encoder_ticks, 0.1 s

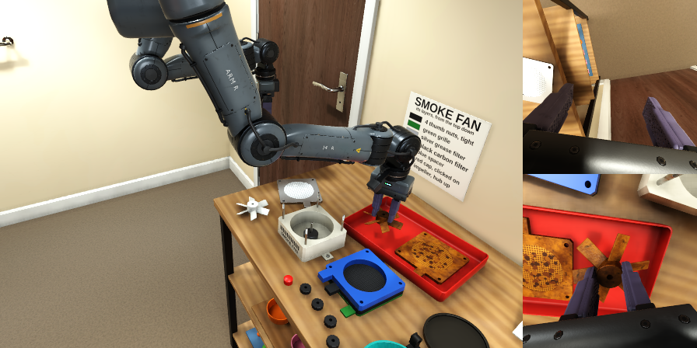R joints 14 -4 -12 67 1 -82 -35, 498 -139 882, 0 0 -100, -73 69 1, 33. L joints -31 -8 14 129 5 -97 -21, 240 314 991, 0 0 -100, 0 100 0, 94. Torso joints 728. Base. Camera 89 -836 1482, 10 84 -54, 99 -12 0
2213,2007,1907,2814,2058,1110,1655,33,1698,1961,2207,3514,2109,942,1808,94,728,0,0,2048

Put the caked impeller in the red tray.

2218,2009,1904,2798,2056,1125,1654,0,1698,1960,2207,3514,2109,942,1807,94,728,0,0,2048
